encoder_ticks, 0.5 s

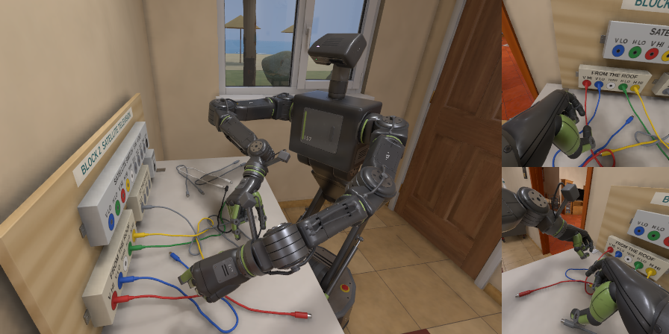R joints 94 12 -100 93 -139 55 -68, 559 118 136, 16 49 -86, 99 -4 15, 47, tips 15 4 123, 15 90 124, 6 43 74, -10 40 66, -21 39 60. L joints 79 19 -64 28 107 -56 -3, 714 132 116, -12 -63 -77, -98 19 0, 10, tips 17 -29 106, 17 -65 107, 6 -43 74, -10 -40 66, -21 -39 60. Torso joints 374. Base. Camera 914 481 574, -62 -64 -45, -73 68 3
3113,2187,910,3106,468,2676,1274,47,15,4,123,15,90,124,6,43,74,-10,40,66,-21,39,60,2945,2259,1321,2371,3263,1409,2018,10,17,-29,106,17,-65,107,6,-43,74,-10,-40,66,-21,-39,60,374,0,0,2048

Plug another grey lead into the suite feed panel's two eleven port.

3063,2181,891,3097,402,2664,1305,47,16,4,124,14,89,124,6,43,74,-10,40,66,-22,39,59,2945,2259,1321,2371,3263,1409,2018,10,17,-29,106,17,-65,107,6,-43,75,-10,-40,66,-21,-39,59,374,0,0,2048
